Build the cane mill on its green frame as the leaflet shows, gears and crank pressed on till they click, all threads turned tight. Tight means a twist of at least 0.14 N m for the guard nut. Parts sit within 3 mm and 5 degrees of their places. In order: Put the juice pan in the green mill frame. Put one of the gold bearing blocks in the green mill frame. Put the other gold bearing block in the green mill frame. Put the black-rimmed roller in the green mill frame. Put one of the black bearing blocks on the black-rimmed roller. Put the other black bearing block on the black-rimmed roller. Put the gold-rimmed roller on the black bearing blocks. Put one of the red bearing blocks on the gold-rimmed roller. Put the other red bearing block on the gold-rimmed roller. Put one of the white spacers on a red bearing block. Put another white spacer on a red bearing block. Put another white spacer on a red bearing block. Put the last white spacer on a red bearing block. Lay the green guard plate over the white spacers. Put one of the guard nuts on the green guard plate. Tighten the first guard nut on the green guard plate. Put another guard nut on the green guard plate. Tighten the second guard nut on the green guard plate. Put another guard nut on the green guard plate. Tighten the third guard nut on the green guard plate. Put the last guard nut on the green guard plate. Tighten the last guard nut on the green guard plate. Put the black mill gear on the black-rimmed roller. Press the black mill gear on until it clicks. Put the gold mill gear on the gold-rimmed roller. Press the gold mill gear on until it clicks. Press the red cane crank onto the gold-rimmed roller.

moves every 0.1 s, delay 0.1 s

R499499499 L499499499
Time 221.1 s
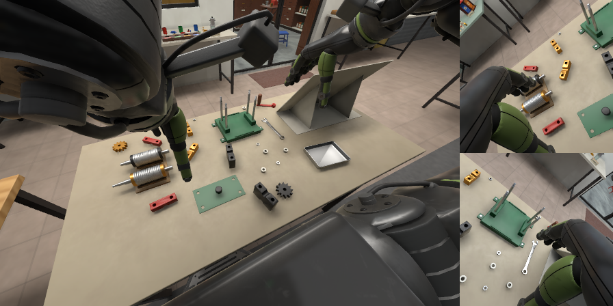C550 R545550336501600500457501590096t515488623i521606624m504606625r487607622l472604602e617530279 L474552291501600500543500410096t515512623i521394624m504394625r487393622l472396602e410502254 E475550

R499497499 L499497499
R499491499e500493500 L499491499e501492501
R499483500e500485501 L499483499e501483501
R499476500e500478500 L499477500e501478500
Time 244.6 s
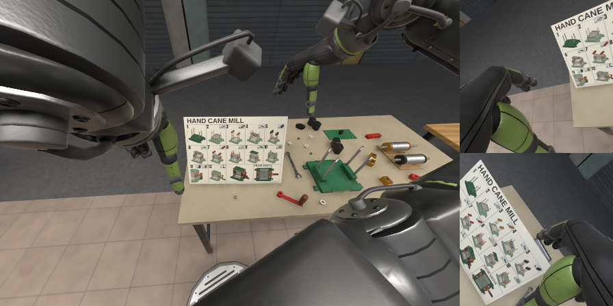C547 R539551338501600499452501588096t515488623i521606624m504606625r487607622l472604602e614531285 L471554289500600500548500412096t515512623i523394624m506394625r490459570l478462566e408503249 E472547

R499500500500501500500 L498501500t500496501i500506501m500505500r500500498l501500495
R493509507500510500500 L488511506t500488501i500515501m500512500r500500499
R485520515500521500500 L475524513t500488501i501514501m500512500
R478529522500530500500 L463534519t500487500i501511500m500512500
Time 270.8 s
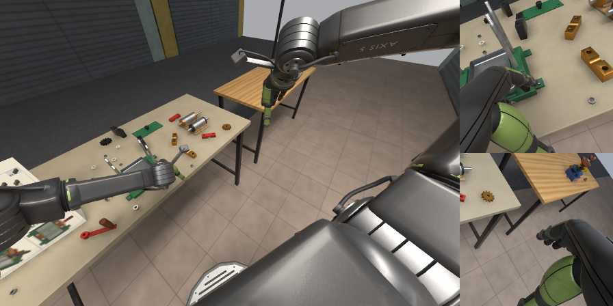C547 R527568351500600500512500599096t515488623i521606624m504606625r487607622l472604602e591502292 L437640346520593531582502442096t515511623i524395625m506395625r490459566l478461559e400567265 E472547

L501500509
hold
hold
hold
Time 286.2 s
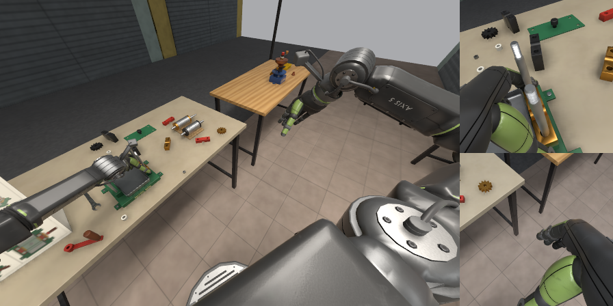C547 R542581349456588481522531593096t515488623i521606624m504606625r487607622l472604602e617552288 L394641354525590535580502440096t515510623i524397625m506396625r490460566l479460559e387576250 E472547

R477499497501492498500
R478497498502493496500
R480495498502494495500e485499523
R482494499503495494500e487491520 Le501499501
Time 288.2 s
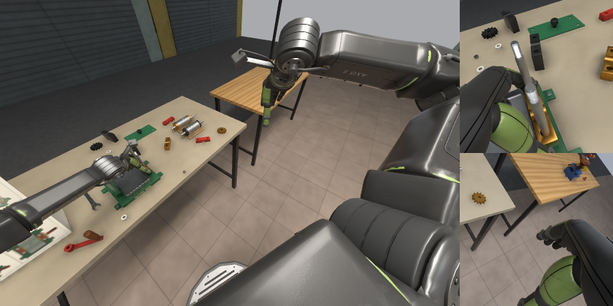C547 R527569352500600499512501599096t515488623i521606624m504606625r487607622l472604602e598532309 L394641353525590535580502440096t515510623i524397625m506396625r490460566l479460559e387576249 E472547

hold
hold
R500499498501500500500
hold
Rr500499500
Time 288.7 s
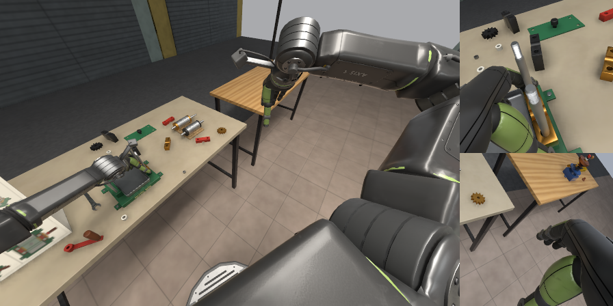C547 R527569352500600500512500599096t515488623i521606624m504606625r487607622l472604602e598532309 L394641353525590535580502440096t515510623i524397625m506396625r490460566l479460559e387576249 E472547

R499498499i501500500m501500500r500482501l500495503
Ri502500500r501452490l503467506
Ri502500500m502500500r502438461l507440489
Rr502457450l507444460
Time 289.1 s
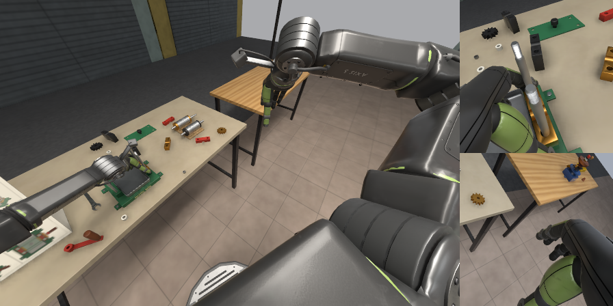C547 R527568352500600500512500599096t515488623i523605624m505606625r488570617l474581609e598532309 L394641353525590535580502440096t515510623i524397625m506396625r490460566l479460559e387576249 E472547

Rl502472455
Rr501498481
Rl500502491
R499501499t500501500m500499500r500500495l501500496 L499498498
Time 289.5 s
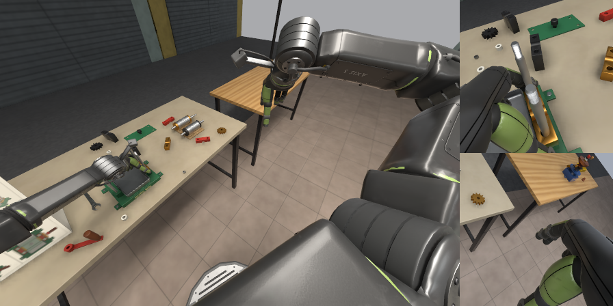C547 R527569352500600500512500599096t515488623i523606624m506606625r490540569l478539563e598532309 L394641353525590535580502440096t515510623i524397625m506396625r490460566l479460559e387576249 E472547

R497512508500500503500 L497489493499500501500
R494526519501501506500 L494476487498499501500
R492539528502503509500 L492463478497498502500
R490548534502504511500e496512508 L492454469496498503500
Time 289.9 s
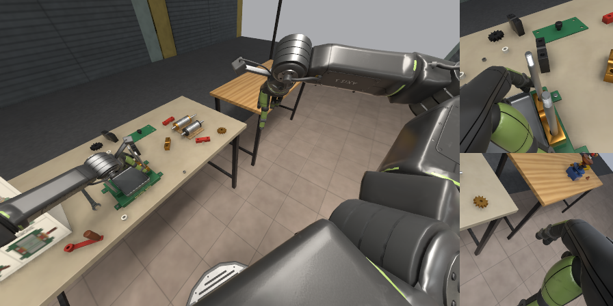C547 R525577358494600501513500599096t515489623i523606624m506606625r490540566l479539560e598535310 L392634350523591534581501441096t515510623i524397625m506396625r490460566l479460559e385573247 E472547

R490551536502504511500e494517511 L492449463495498503500
R489551537503503512500 L492446459495498503500
R489552537503503512500 L491448457494498503500
R489552537503504512500 L491451454493498504500
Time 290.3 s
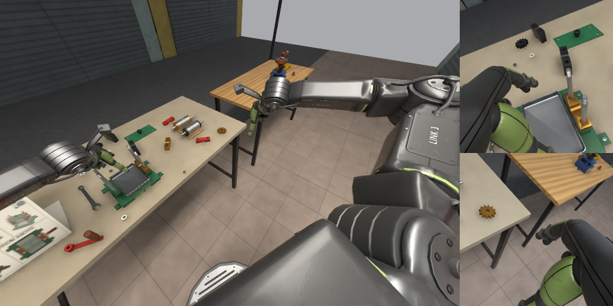C547 R519600375477597504519500598096t515489623i523606624m506606625r490540566l479539560e596542314 L389612333517594529583502444096t515510623i524397625m506396625r490460566l479460559e376561235 E472547

R490551536503504511500 L490456450493497504500
R490548533503504511500 L489460447492497504500
R492537525503503509500 L489462444492497504500e493477462
R495524517502502506500 L489463443492497504500e496481464
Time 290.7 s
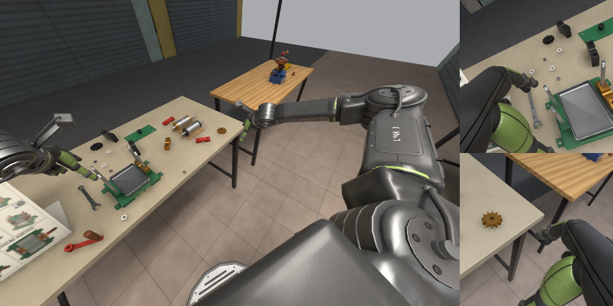C547 R514621391463592509524500597096t515489623i523606624m506606625r490540566l479539560e588549321 L385594312511598519585501448096t515510623i524397625m506396625r490460566l479460559e371551220 E472547

R497511508 L489463442491497505500
R499502502 L489464443491497504500
L489465444492496504500
L490467448492496504500
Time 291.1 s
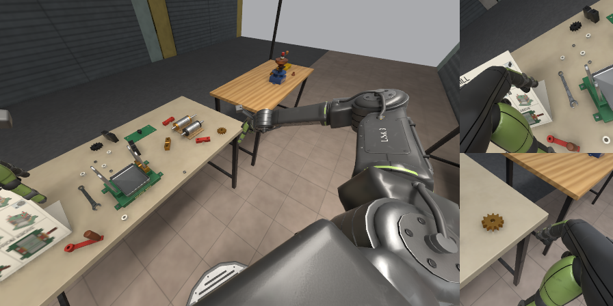C547 R513626395460591511525500597096t515489623i523606624m506606625r490540566l479539560e584553324 L380579287504600508588501452096t515510623i524397625m506396625r490460566l479460559e370544204 E472547

L492474460493498503500
L494483474495499502500
L497491487
hold
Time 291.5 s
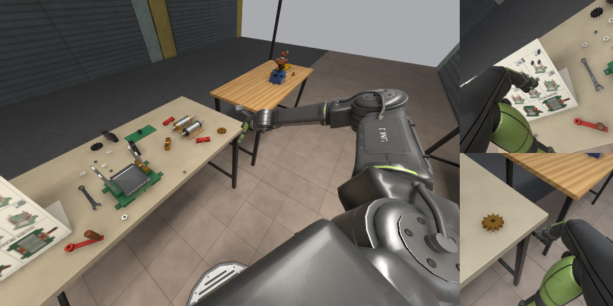C547 R513626395460591511525500597096t515489623i523606624m506606625r490540566l479539560e584553325 L377569272500600500589500455096t515510623i524397625m506396625r490460566l479460559e370543193 E472547

R500499499
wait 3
R501499499
R503498500
hold
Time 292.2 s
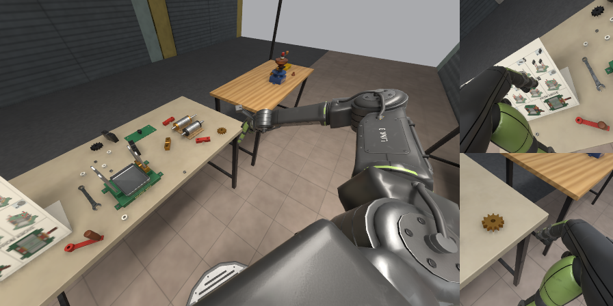C547 R513626395460591511525500597096t515489623i523606624m506606625r490540566l479539560e584553324 L377569271500600500589500455096t515510623i524397625m506396625r490460566l479460559e371543193 E472547

hold
hold
L500499498 B500500501
B502500508
B505501523
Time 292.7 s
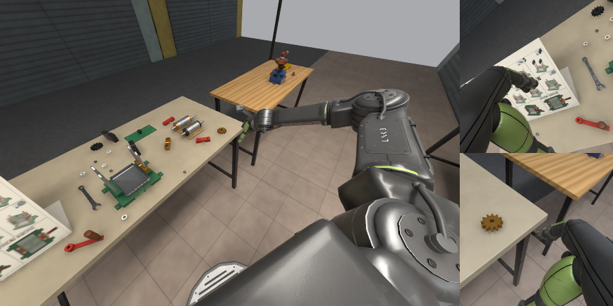C547 R514626395460591511525500597096t515489623i523606624m506606625r490540566l479539560e585552324 L377569271500600500589500455096t515510623i524397625m506396625r490460566l479460559e370543193 E472547

B508502539
B510502552
B512503562
B513503567
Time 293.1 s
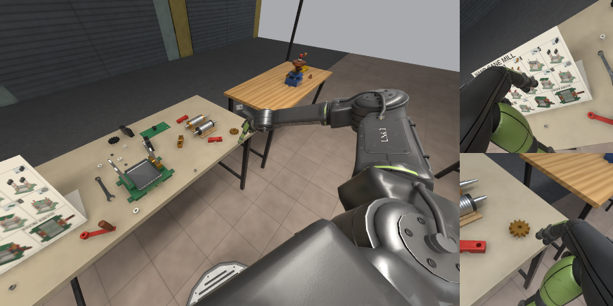C547 R514626395459591511525500597096t515489623i523606624m506606625r490540566l479539560e584553324 L377569271500600500589500455096t515510623i524397625m506396625r490460566l479460559e370543193 E472547

B513504569
B513503566
B512503560
B510502549
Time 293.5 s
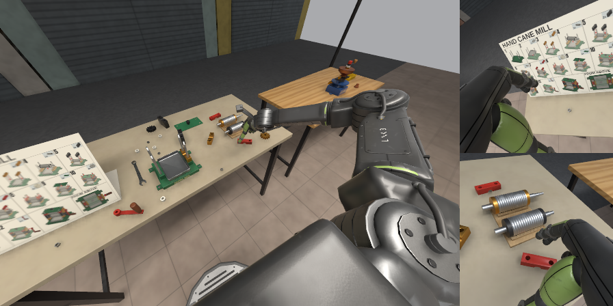C547 R514626395460591511525500597096t515489623i523606624m506606625r490540566l479539560e585552324 L377569271500600500589500455096t515510623i524397625m506396625r490460566l479460559e371543192 E472547

B507502536
B503501520
hold
hold
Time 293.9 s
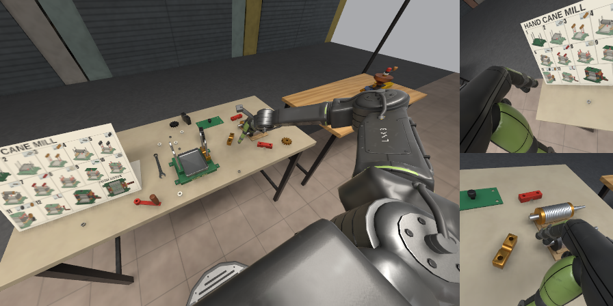C547 R514626395460591511525500597096t515489623i523606624m506606625r490540566l479539560e585552323 L378569271500600500589500455096t515510623i524397625m506396625r490460566l479460559e371543192 E472547

hold
R500500500
hold
hold
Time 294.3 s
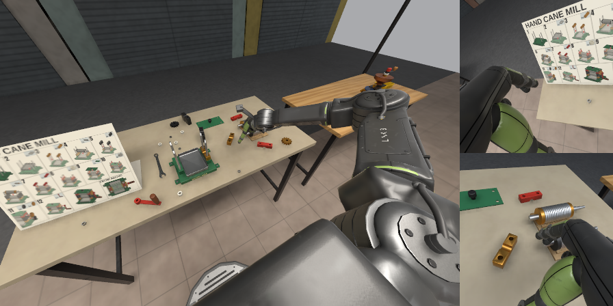C547 R514626395460591511526500597096t515489623i523606624m506606625r490540566l479539560e584553324 L377569271500600500589500455096t515510623i524397625m506396625r490460566l479460559e370543193 E472547

hold
hold
hold
hold
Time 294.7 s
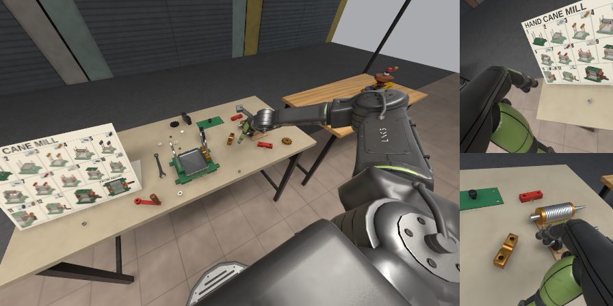C547 R514626395460591511525500597096t515489623i523606624m506606625r490540566l479539560e585553324 L377569271500600500589500455096t515510623i524397625m506396625r490460566l479460559e371543193 E472547

hold
R494510509
R487521520
R482529528
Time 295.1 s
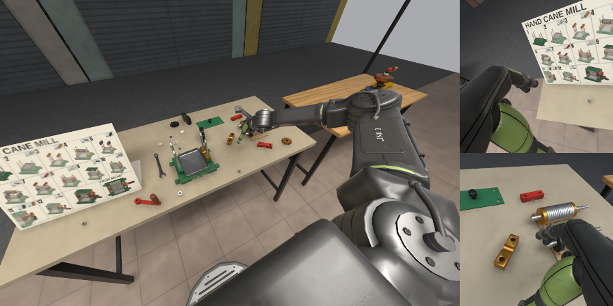C547 R512629398460591511525500597096t515489623i523606624m506606625r490540566l479539560e582553325 L377569271500600500589500455096t515510623i524397625m506396625r490460566l479460559e370543193 E472547

R481530530
R485523523
R491514514
R497506506
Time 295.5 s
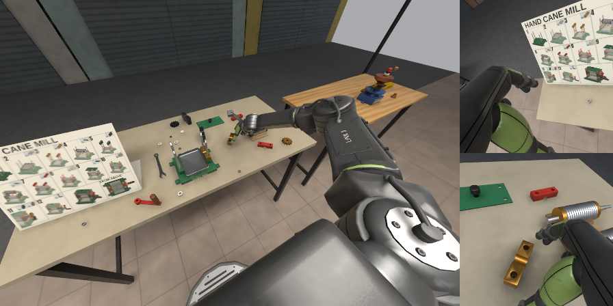C547 R505641409459591510525500597096t515489623i523606624m506606625r490540566l479539560e567560331 L377569271500600500589500455096t515510623i524397625m506396625r490460566l479460559e371543192 E472547

hold
R501499500500500500500
hold
hold
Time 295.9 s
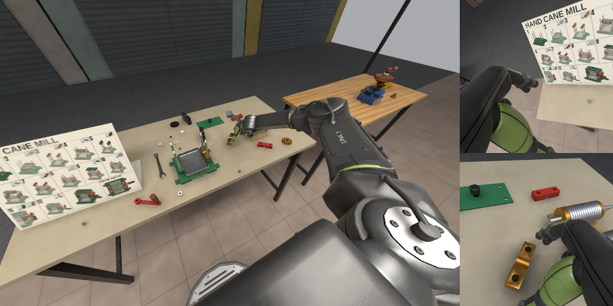C547 R504642410459591510525500597096t515489623i523606624m506606625r490540566l479539560e564562332 L377569271500600500589500455096t515510623i524397625m506396625r490460566l479460559e371543193 E472547

hold
hold
hold
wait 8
R496505505
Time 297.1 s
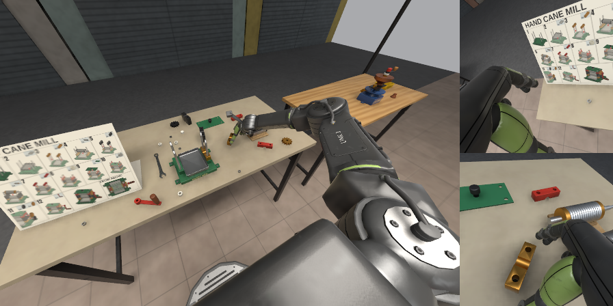C547 R504642410459591510525500597096t515489623i523606624m506606625r490540566l479539560e564562332 L377569271500600500589500455096t515510623i524397625m506396625r490460566l479460559e371543192 E472547

R492511511501501500500
R492515511
R495516507500501500500
R498513503
